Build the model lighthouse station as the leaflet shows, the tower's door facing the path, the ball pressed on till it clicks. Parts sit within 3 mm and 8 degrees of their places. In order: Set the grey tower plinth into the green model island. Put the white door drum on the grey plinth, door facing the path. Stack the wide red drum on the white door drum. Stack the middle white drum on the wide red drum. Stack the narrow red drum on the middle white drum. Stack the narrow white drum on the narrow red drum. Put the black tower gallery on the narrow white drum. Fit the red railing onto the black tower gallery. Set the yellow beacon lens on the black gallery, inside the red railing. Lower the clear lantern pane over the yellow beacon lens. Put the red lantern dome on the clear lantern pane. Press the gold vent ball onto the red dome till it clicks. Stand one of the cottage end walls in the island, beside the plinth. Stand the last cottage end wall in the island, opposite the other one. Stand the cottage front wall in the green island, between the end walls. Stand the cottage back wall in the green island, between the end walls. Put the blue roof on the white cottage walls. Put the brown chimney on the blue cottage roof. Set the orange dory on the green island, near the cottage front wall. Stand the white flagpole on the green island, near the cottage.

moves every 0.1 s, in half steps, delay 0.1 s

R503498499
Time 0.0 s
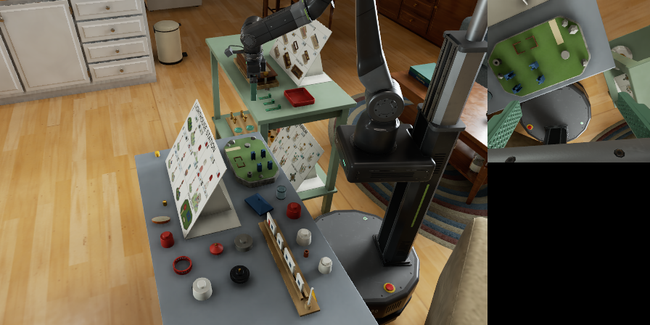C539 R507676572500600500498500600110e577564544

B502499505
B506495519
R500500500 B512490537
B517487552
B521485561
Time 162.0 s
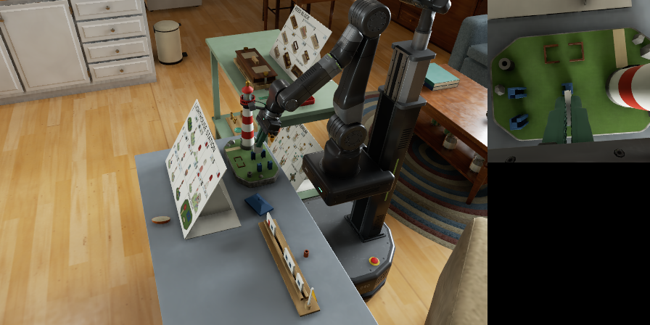C539 R511723551465593489469500595005e597602559

R500510500
R500512500
R500512500
R500510500
R500510500
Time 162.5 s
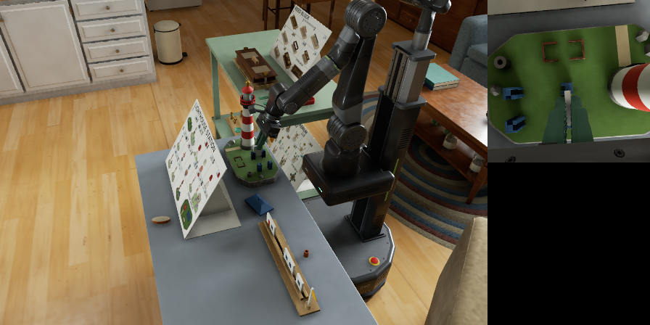C539 R511726551465593489469500595005e593603558

R500512500
R500512500
R500508500
hold
hold
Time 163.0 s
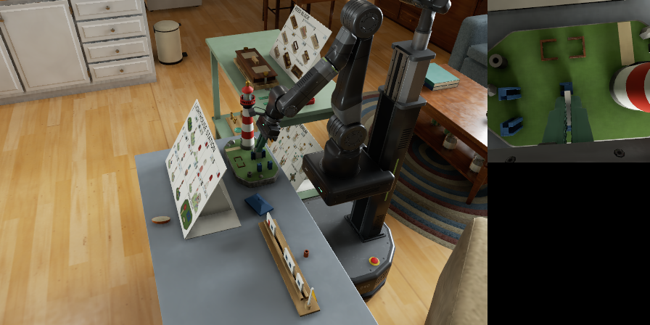C539 R511729551465593489469500595005e590603557

R500502500501500498513
hold
R500502500500500500500
hold
hold
hold
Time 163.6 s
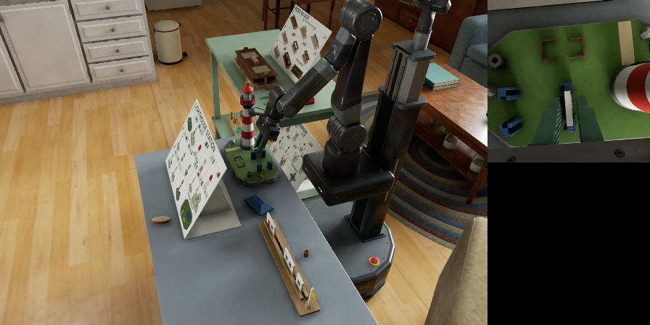C539 R511729551465593489469500595018e590603557

R501480498500504500500
R502460494501510498500
R511444479502516496500
R521440461500524494500
R530450437500528494500
R538468418501532492500
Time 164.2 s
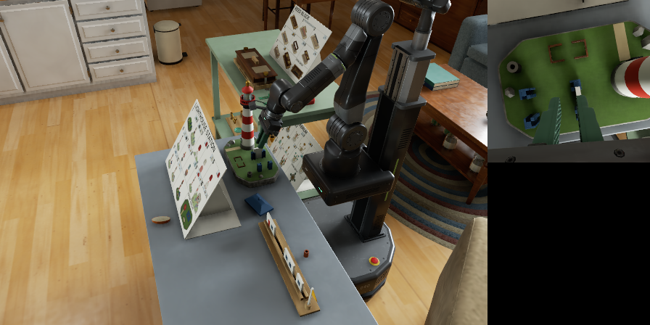C539 R513718546466594494481500598018e601603561

R543486407499534491500
R544496404499534491500
R541502400498532490500
R538506397497532492500
R535510395497532492500
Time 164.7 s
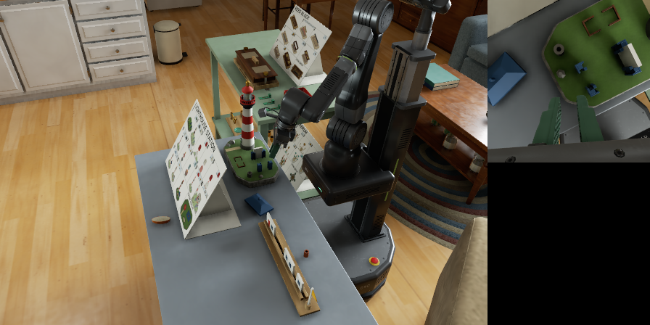C539 R524714522473596504511499599018e600603563

R530510396498534490500
R525510393496534490500
R521510392495532491500
R514512393495532491500
R508514393495534491500
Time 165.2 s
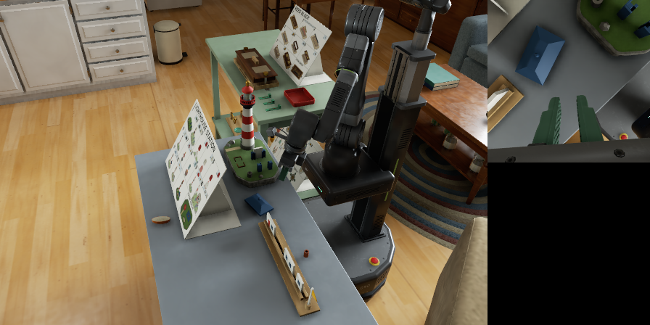C539 R532716494481598509541500591018e590603546

R502514390493534491500
R502512390492534492500
R503510393494534493500
R504510391494532493500
R504508391492532494500
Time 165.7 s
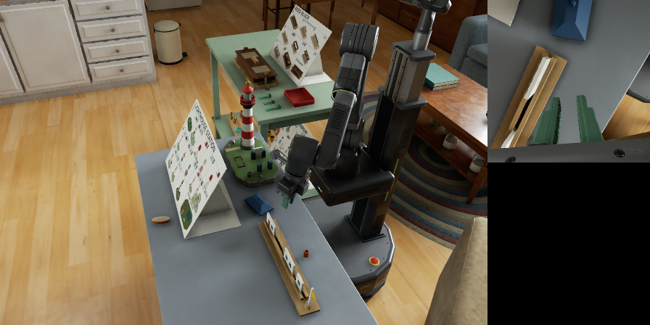C539 R533719465490599509567500574018e582610523

R506506392492532494500
R508504393493534495500
R509504394493534497500
R512504392491532496500
R511504394491532496500
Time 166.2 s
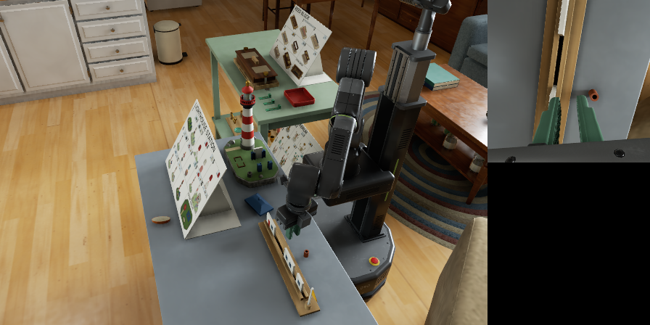C539 R535721435497600506587500550018e578620503

R512506399493528497500
R510510407494520500500
R509516432496510500500
R506518459
R503510482498500499500
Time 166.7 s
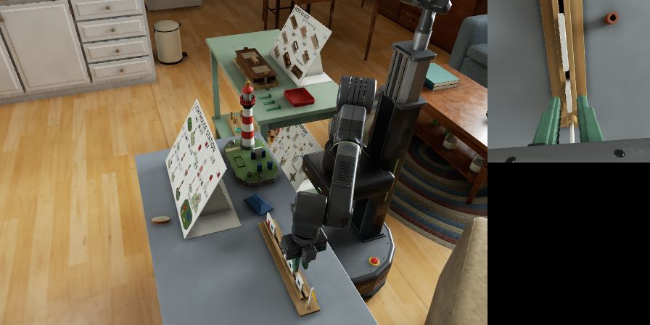C539 R537724410500600501595500530018e576632487

hold
hold
hold
hold
hold
hold
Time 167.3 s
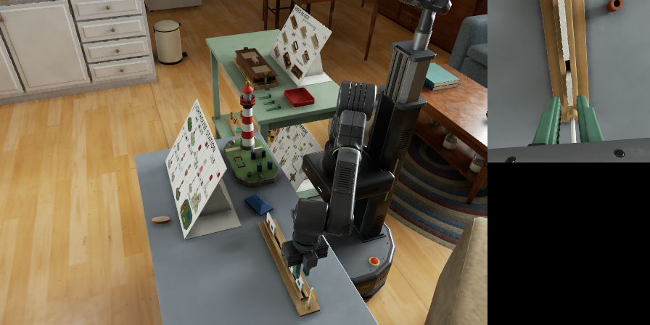C539 R538725407500600500595500530018e576634485

R502498505
hold
hold
hold
R500516504
R502536505
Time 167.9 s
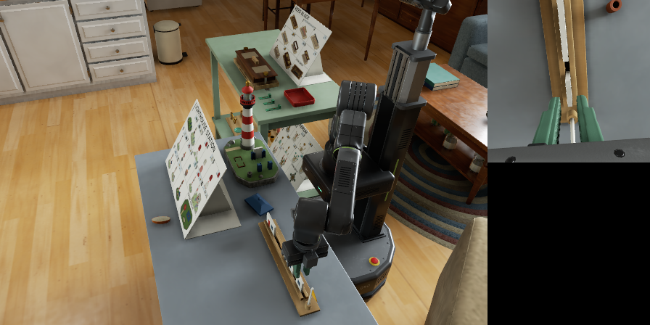C539 R538725408500600500595500530018e576634486

R500544504
R501538503
R501522503497500501500
hold
R501498503
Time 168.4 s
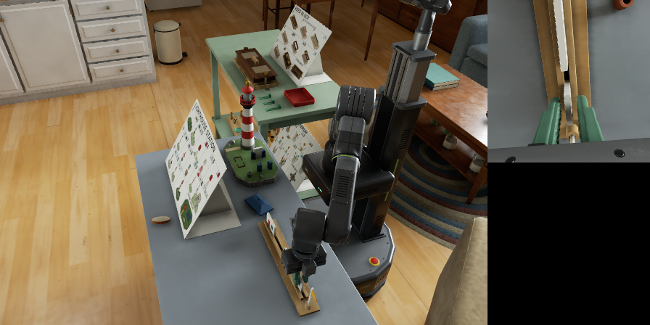C539 R538735408500600500595500530018e576636483

hold
R499498502500500500482
hold
hold
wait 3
R501484503
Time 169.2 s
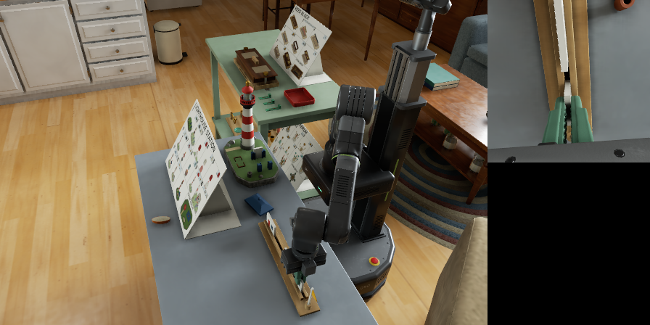C539 R538735408500600499595500530005e575636483

R503468503500498500500
R514456508500492500500
R527452513500484500500
R541458526500478500500
R549468538500476500500
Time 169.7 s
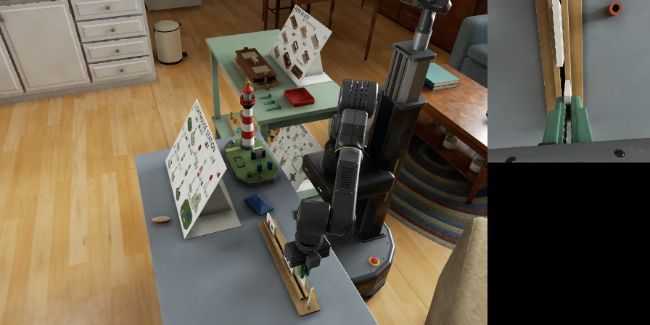C539 R540727409500600500593500536005e578632487

R539478564500472500500
R515482589500468500500
R495486606500466500500
R485488610501464498500
R477488612503464499500
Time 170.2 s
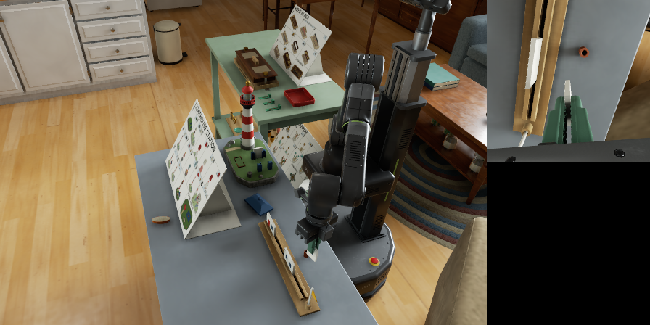C539 R547721428500600499580501560005e583619503

R473490612502464501500
R469490611502462501500
R467490612500462500500
R467490612500464500500
R467492612502464501500
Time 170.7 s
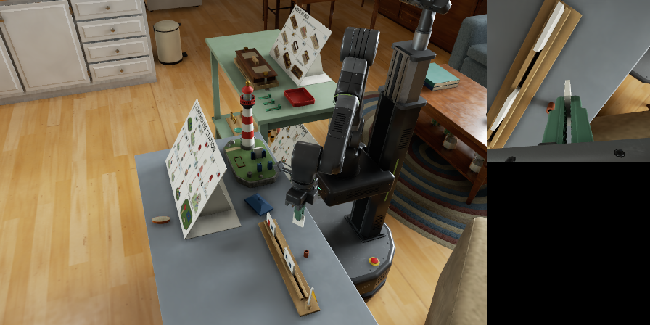C539 R540719457500600499555501584005e582610523

R467492610502462501500
R467492610502462501500
R467492610502464501500
R466492609502464501500
R466492609502462501500
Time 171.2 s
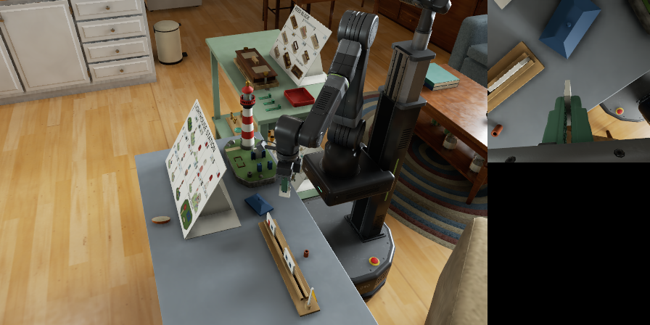C539 R531717487500600499523501597005e585605541

R467492612502462501500
R467492612502464501500
R467494610502464501500
R469500606502464501500
R472506599501466503500
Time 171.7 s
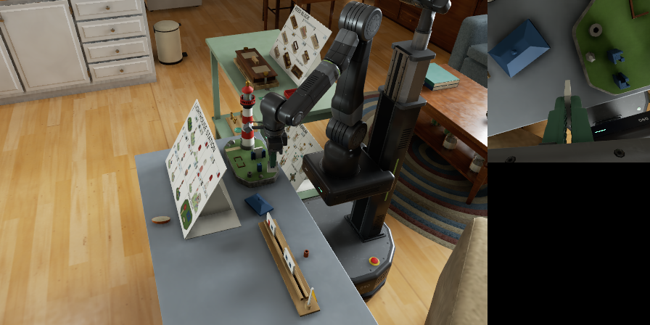C539 R523715517501600499489501599005e589603552

R478516573502474501500
R486520544502484501500
R492516518
hold
R500500500500500500500
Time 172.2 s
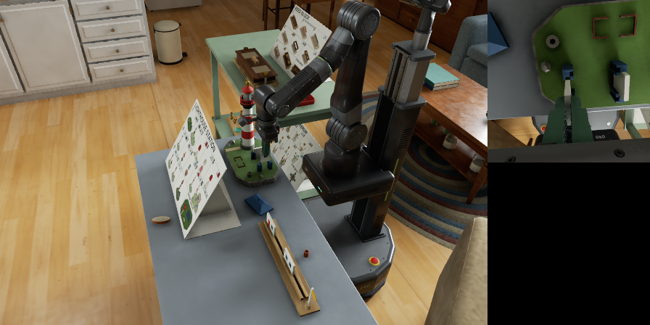C539 R518719533500600500469500595005e587603554

hold
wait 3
R498500499
R499500497
hold
hold
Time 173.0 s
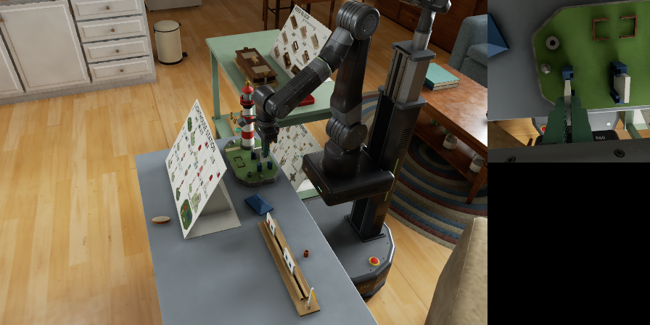C539 R518719533500600500469500595005e587603554

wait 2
R502502501
R502504501
R500508500
R500510500
R500512500
R500510500
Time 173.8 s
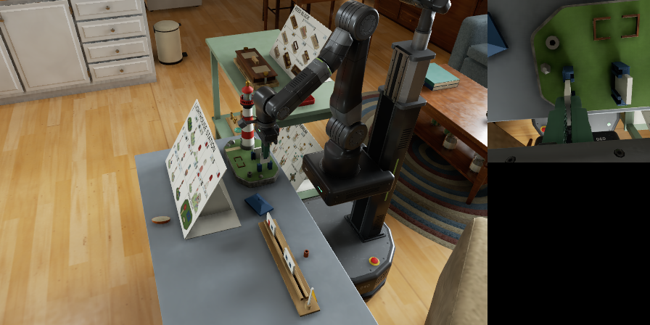C539 R518721533500600500469500595005e586603553

R499510502
R499512502
R502512501
R502510501
R500510500
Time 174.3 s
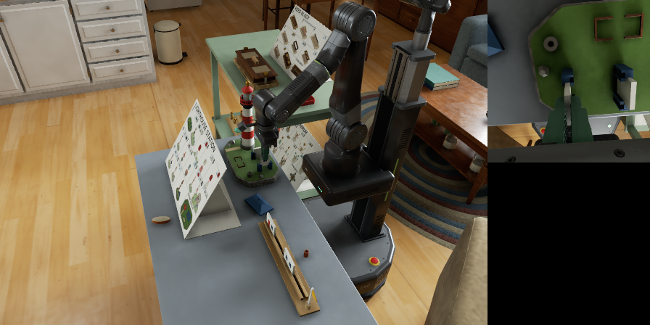C539 R518724533500600500469500595005e584603552

R500512500
R500512500
R502510501
R500510500
R500510500
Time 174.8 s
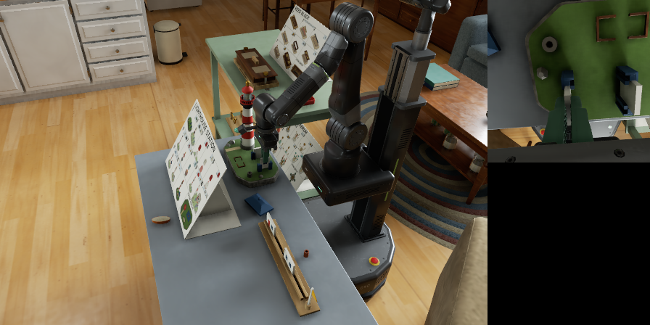C539 R518727533500600500469500595005e581604550

R500512500
R502508501
R502504501
hold
hold
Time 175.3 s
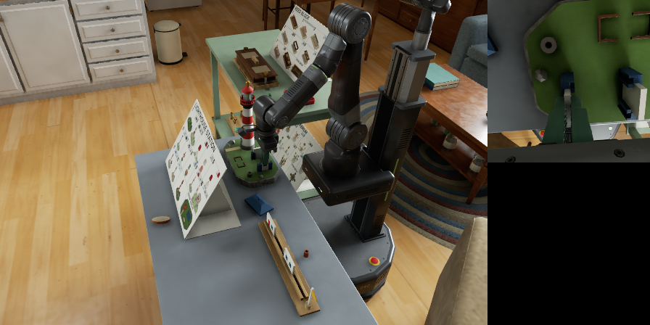C539 R518729533500600500469500595005e580604550

R500500500
hold
hold
hold
R502500501500500500513
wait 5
R500480500501492498500
R501460498501484498500
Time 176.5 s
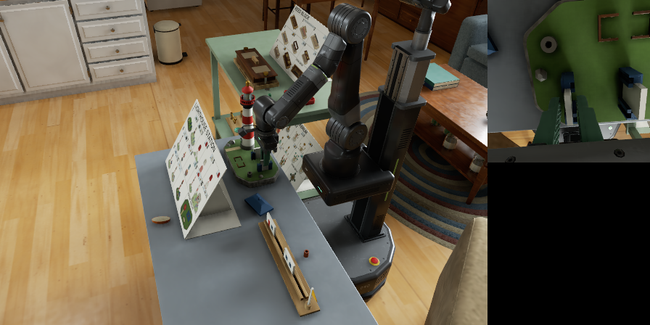C539 R518729533500600500469500595018e580604550

R502446490501474498500
R502442479503466497500
R503452462504462495500
R502468447502462494500
R504486437502462494500
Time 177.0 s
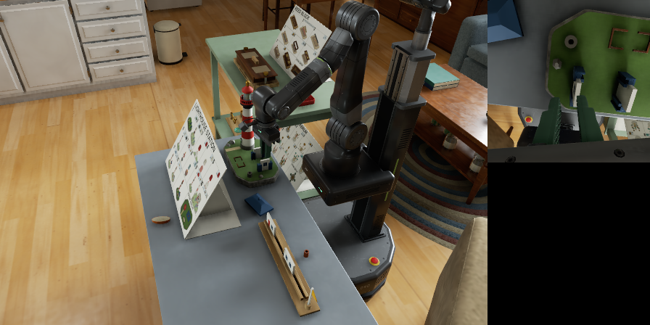C539 R518717528503600502446500584018e586603552

R503500434503462497500
R504506432503462497500
R504506432502462496500
R503506434502462496500
R503508434503464497500
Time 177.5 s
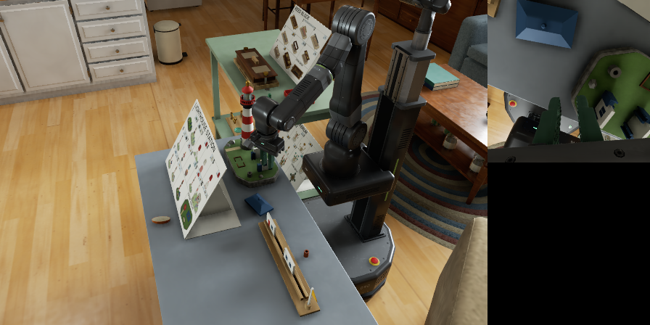C539 R519716510505600507420500560018e582604545

R505508435503464497500
R505508435503462499500
R503508434503462499500
R503508434504462500500
R503508434504462500500
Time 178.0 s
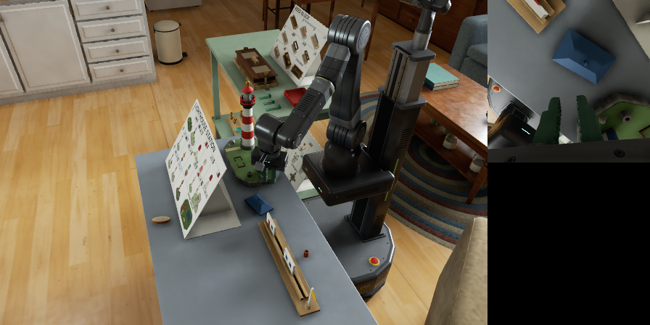C539 R520718493504599512404500529018e577607534

R503506434504462500500
R503506434504462500500
R503506434503462499500
R501508435503464499500
R499512439504464500500
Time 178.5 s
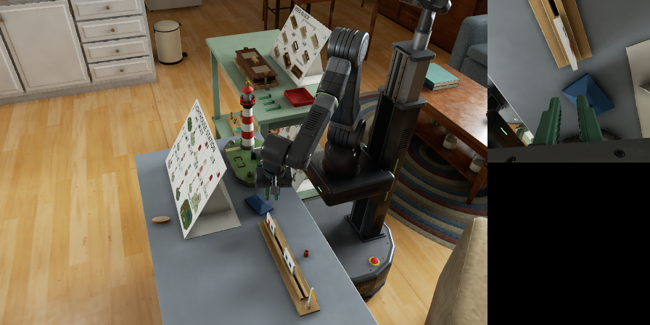C539 R521720474499599517400500493018e574612521

R501518451504470502500
R503522467502478501500
R502516486
R501506498
hold
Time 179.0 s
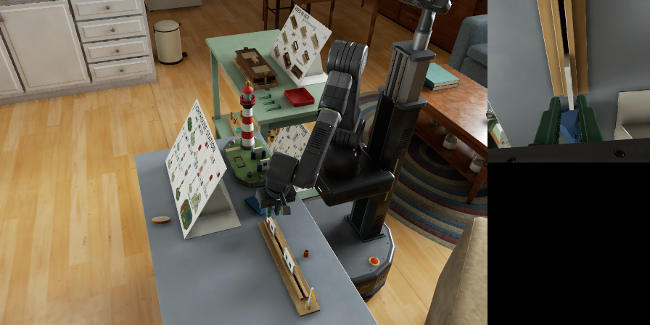C539 R521725463494598520404501471018e572617511

hold
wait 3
R500496504
R500496504500498500500
hold
hold
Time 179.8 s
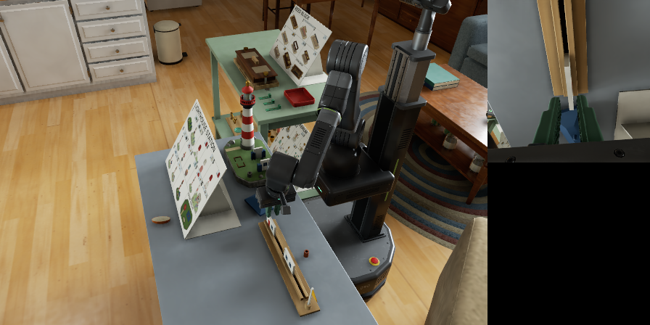C539 R521724463494598519405500470018e573616512

R499520502
R497538501
R497546501499500502500
R499540502
R501524503
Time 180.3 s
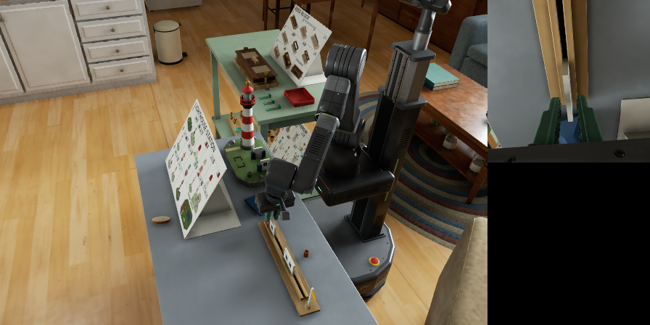C539 R520731463494598519405500470018e571618509

hold
hold
hold
R502498501500500500482
hold
hold
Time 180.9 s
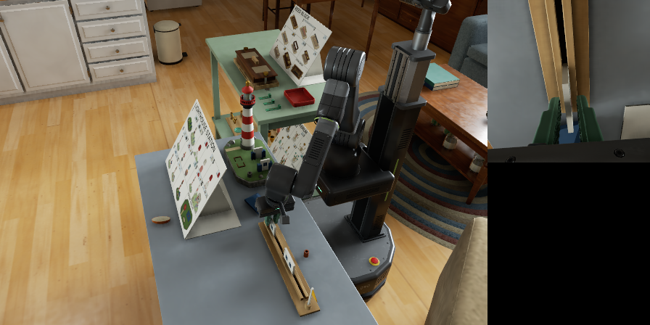C539 R520734463494598519405500470018e570619507

hold
hold
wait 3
R501484503
R501468503
R500452506
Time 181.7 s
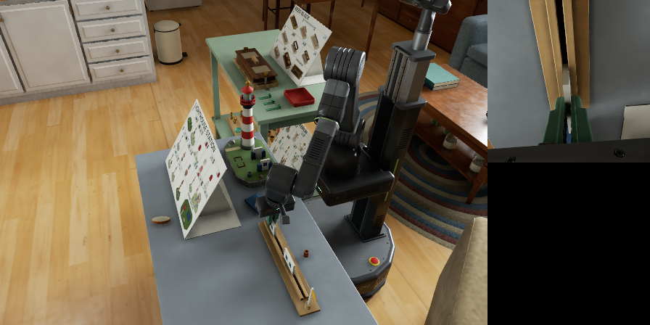C539 R520733463494598519405500470005e570619508

R498444514
R497442540
R493446564
R490460587
R488474601
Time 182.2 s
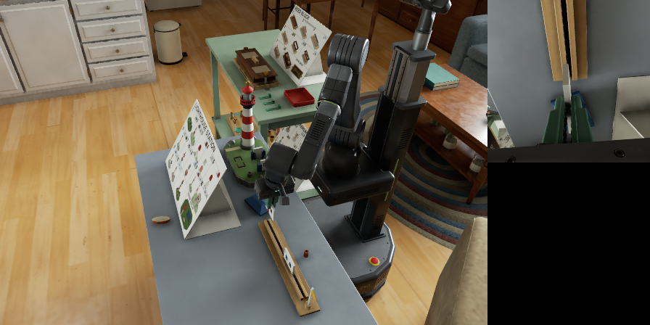C539 R519720470494598519405500470005e574613518

R485482609
R485484610
R485484610
R485482609500498500500
R485482609
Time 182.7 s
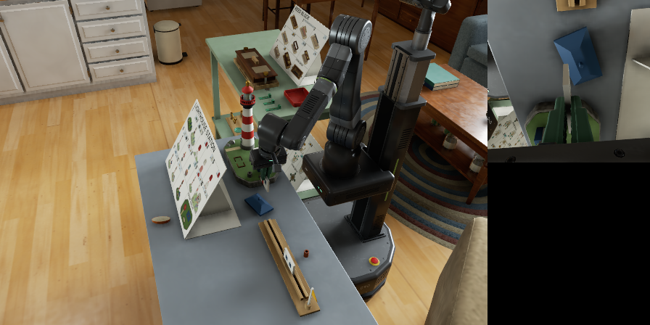C539 R515715499494598519405500470005e579606537

R485484609
R485486609
R484486606
R487494599
R488506586
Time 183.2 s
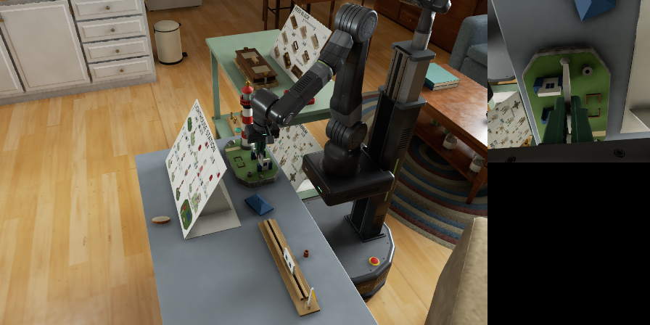C539 R511711527494598518405500469005e585603550

R491520559
R496528531
R498520510
hold
R500500500
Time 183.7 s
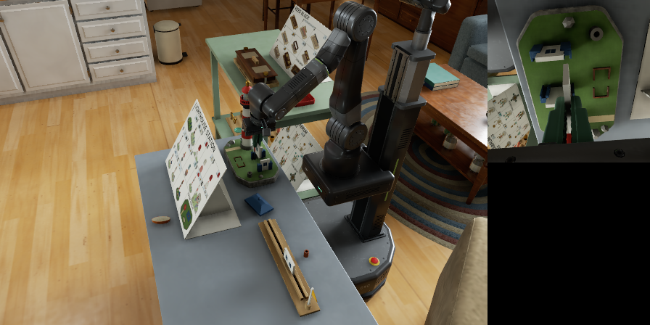C539 R510715541494598519405500469005e584603552

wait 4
R501500498
hold
hold
R500500500
hold
hold
R501500498502500501500
R501504498
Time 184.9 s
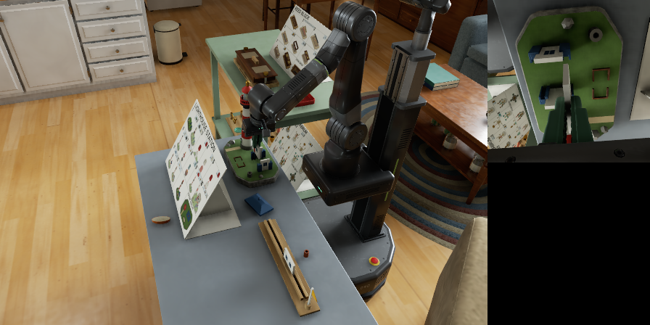C539 R510715540494598519405500469005e584603552

R500508500
R500510500
R502510501
R502510501
R500510500
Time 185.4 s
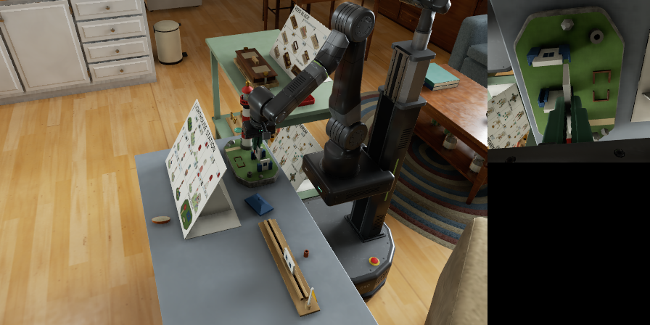C539 R510717540493598519405500469005e583604551

R500512500
R502512501
R502510501
R500510500
R500510500
